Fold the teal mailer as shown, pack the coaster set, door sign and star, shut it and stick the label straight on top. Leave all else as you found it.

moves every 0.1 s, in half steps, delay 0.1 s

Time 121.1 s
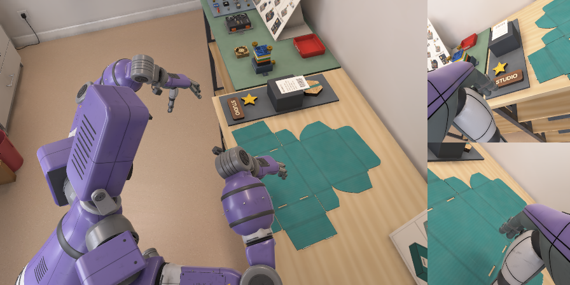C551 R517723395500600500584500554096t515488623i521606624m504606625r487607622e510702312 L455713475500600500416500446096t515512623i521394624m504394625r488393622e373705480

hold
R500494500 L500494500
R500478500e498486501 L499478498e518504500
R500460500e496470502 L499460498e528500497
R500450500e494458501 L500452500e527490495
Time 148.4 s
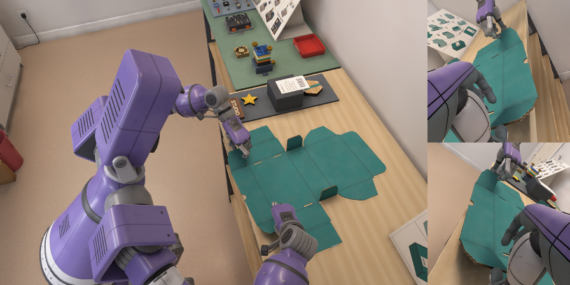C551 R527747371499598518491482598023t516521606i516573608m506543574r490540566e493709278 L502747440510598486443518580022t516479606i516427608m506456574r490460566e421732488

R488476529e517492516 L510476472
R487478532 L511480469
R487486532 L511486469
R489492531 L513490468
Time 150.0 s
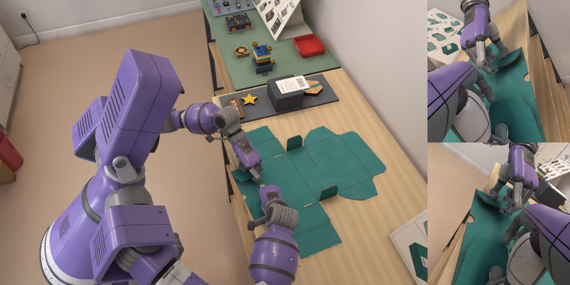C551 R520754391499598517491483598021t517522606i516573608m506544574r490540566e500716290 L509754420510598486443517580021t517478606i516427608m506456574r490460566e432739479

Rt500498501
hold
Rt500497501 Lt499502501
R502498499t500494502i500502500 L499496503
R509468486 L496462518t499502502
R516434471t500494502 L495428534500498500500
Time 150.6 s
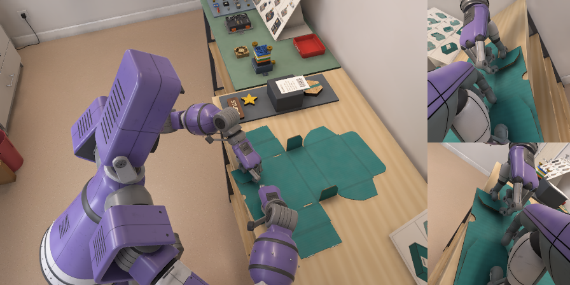C551 R520755391499599517491483598023t516521606i516573608m506544574r490540566e500717290 L509755420510598486443517580022t516479606i516427608m506456574r490460566e432739479

R527424456t500499500 L505426540504486503500t501500500
R537434446t500501499e493460474 L521444539506472508500
R551450439t500502499e491466475 L534460534509464509500t500499499
R559462437e493474483 L541470526509464509500
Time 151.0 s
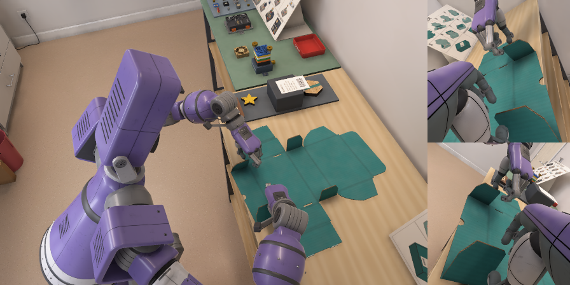C551 R525742382499598517491483598028t517517607i516575608m506544574r490540566e499710285 L510742428509599489435514575023t517480607i516427608m506456574r490460566e435732483

R567484439498500501500 L551488511507464510500
R572500444497500499500 L563504498507464510500
R576512444496500500500 L567520489507464510500
R576518444 L562532485506468508500
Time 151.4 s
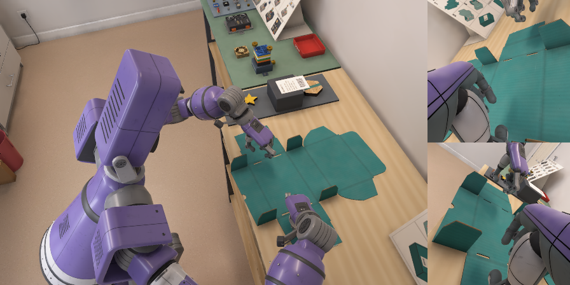C551 R539737369499599517491483598026t517518607i516575608m506544574r490540566e498706283 L521739431504600497417505555022t516479606i516427608m506456574r490460566e445728480

R571524451497500499500 L548546484505480504500
R562534455496500497500 L534554487
R544544472 L519540492
R526552484497500499500
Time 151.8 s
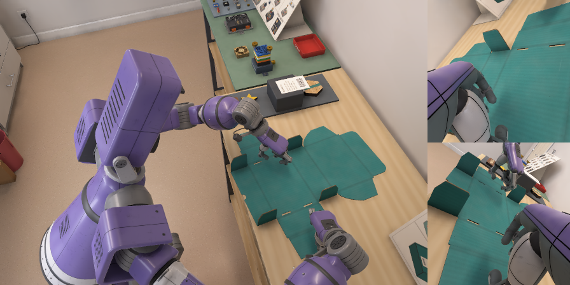C551 R554742358499599515491485598026t517518607i516575608m506544574r490540566e501708287 L531747428499600500409499542022t516479606i516427608m506456574r490460566e452730473

R511536494
hold
hold
hold
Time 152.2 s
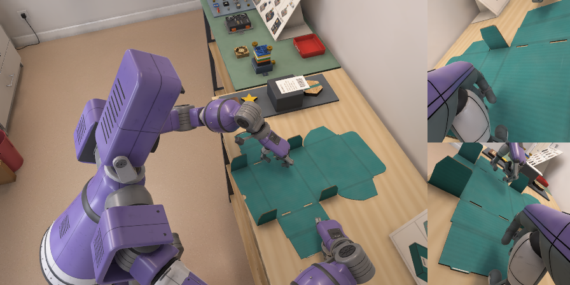C551 R557749356499599514490486599026t517518607i516575608m506544574r490540566e501711289 L532749428500600500409500542022t516479606i516427608m506456574r490460566e452731473

R499514503 L500522500
R500528504 L500544500
R500530504e498504501 L498548501
R499522503 L500534500
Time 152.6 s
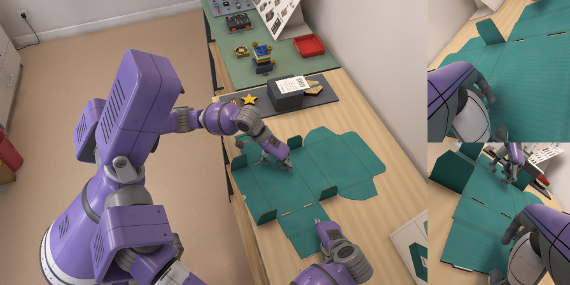C551 R557752357499599514491486599026t517518607i516575608m506544574r490540566e501712289 L532754428500600500409500542022t516479606i516427608m506456574r490460566e450732472

R498516501 L500516500
R498518501
R498512508
R496504514
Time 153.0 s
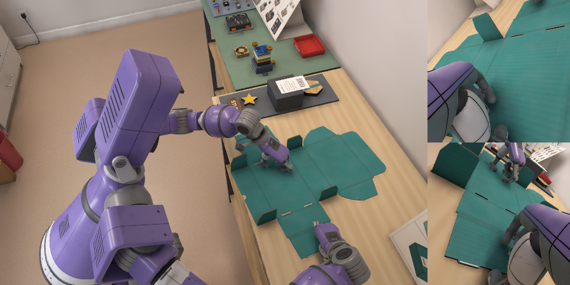C551 R557757357499599514491486599026t516518606i516575608m506544574r490540566e501712289 L532757428501600500409501542022t516479606i517428607m506456574r490460566e449734472

R497502511
Rt500501500 Lt501500501
R498498505
R498492505 Li500499502
R499486507
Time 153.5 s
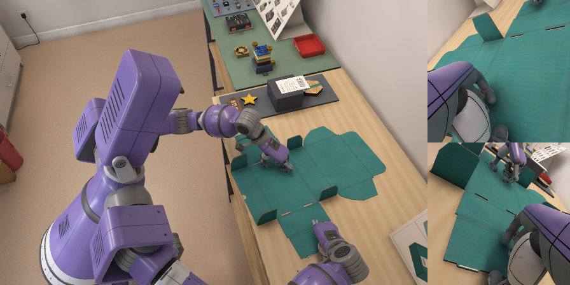C551 R557757358499599514490486599027t516517607i516575608m506544574r490540566e501713290 L532757428501600500409501542022t516479606i517428607m506456574r490460566e449734472

R499480507t501502499
R498474510t501503499 L497510499
R497470511t501503498 Li499498502
R495468516 Li499497502
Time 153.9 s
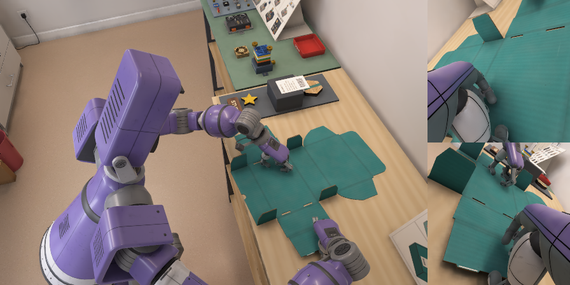C551 R556753359499599514491486599028t516517607i516575608m506544574r490540566e501712289 L532757428501600500409501542022t516479606i517428607m506456574r490460566e449734472

R493468522t501504498 L499510498
R491470525
R492476523
R503496496 Lt501500500i499496502
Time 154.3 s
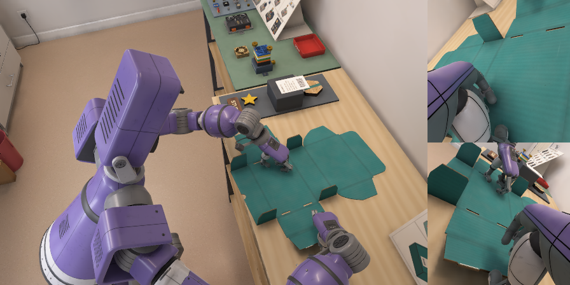C551 R555746362499599514491486599026t516518606i516575608m506544574r490540566e502710290 L532757428501600500409501542021t516479606i517428607m506456574r490460566e449734472

R514522470 Lt502500500
R516540462t500499500
R510548476
R503546494t499498501
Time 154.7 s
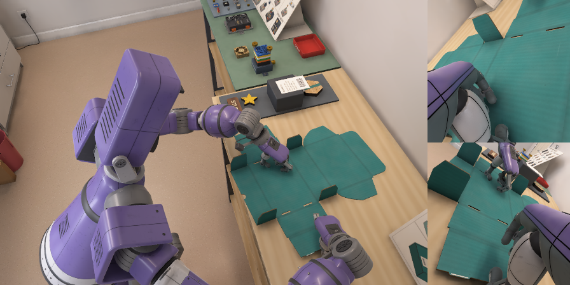C551 R557749358499599514490486599024t517520605i516575608m506544574r490540566e502711289 L532757428501600500409501542021t517479606i517428607m506456574r490460566e449734472

R501538502e497506499 Li499495503
R498520505 Lt501501501
R498504510
R497490511 Lt500501501
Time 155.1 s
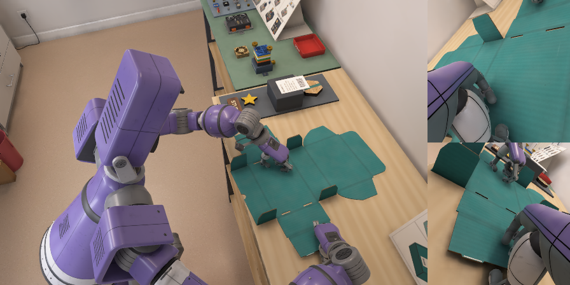C551 R557757357499599514491486599026t516519606i516575608m506544574r490540566e501712289 L532757428501600500409501542021t517479606i517428607m506456574r490460566e449734472

R499476507
R498464508 Li499494503
R496460514
R494458519t501500500
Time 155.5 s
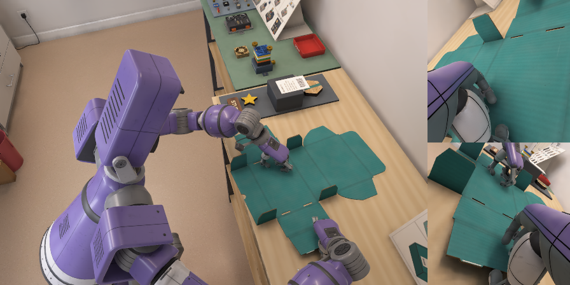C551 R556752359499599514491486599026t516518606i516575608m506544574r490540566e501711289 L532757428501600500409501542022t517479606i517428607m506456574r490460566e449734472

R492458527 Lt500501501
R487458539t501501500
R484458547 Li499494503
R481458553
